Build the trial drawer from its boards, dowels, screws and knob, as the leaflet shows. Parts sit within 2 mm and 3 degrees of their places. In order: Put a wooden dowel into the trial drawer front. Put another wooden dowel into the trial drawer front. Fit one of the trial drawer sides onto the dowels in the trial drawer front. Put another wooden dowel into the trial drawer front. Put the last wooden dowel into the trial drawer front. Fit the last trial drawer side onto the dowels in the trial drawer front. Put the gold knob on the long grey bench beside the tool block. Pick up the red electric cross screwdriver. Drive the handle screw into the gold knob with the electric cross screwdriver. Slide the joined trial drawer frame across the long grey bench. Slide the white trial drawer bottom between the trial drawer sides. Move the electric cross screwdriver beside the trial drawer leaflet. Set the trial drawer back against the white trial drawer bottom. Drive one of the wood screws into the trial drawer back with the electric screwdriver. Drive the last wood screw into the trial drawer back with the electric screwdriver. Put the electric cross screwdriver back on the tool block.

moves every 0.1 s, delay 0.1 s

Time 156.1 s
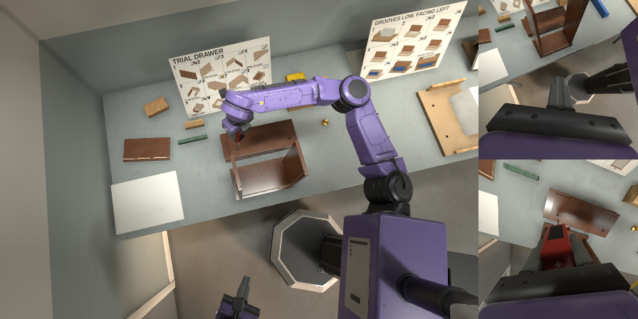C576 R502720331499600501575500566046e580677344 L508696214521578559593503463000e526688113

B461501489
B473500493
B485500496
B494500497
B499500489
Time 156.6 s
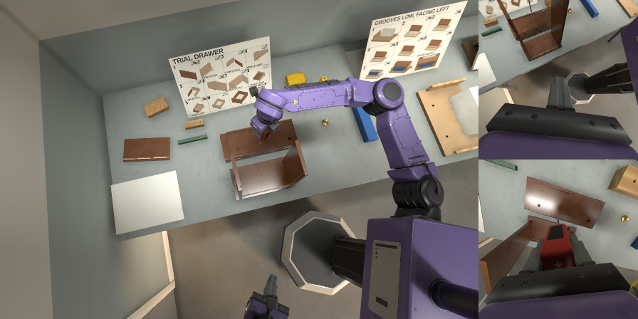C576 R521720332499600501577500563046e602677342 L523695215523578558592503460000e540688113

B500500477
R501499501 B499500463
R504498502 B497500452
B496500441
R503498501 L502499501 B496500432
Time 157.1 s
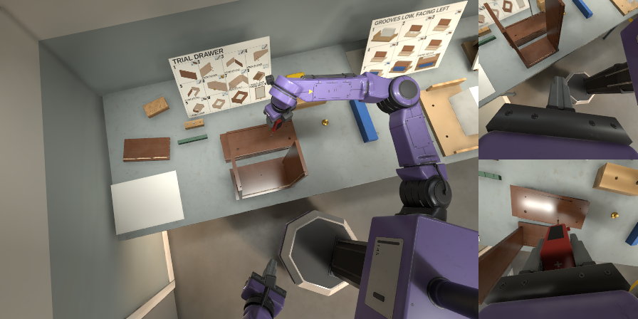C576 R535721344500600501584500554046e616677344 L524696227530578555586503450000e532688122

B496500425
B495500421
R501499500 B495501418
B495501417
B495500418
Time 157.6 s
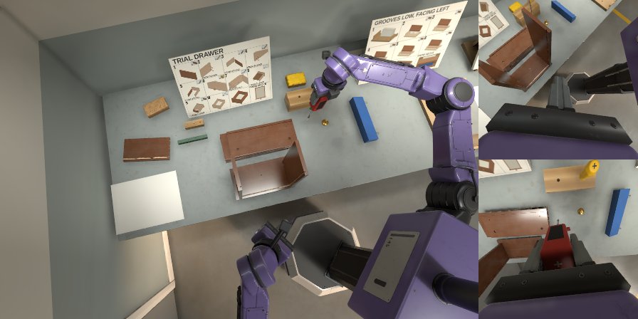C576 R577721364500600501595500530046e653677342 L534696255544578545570502428000e515688150

R501498499 B495500422
L500500499 B495500428
B496500435
R499498498 B496500445
B497500456
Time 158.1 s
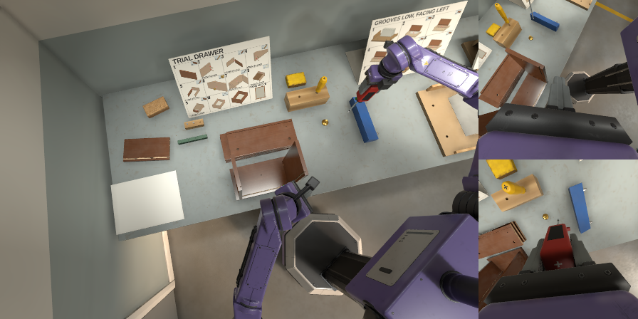C576 R621721372500600501600500505046e690677331 L552696277554578533549503413000e505688182

R498498499 L499500498 B498500469
B499500482
hold
R496499499 L497500498
hold
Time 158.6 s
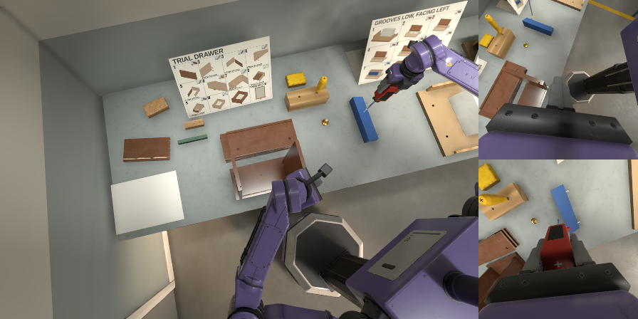C576 R634721372500600501600500497046e702677324 L558696283556578528542503409000e504688194

R499499499
hold
hold
R492499501500497500500 L487503503499493501540
R482499502500493500500 L471506507498484503500
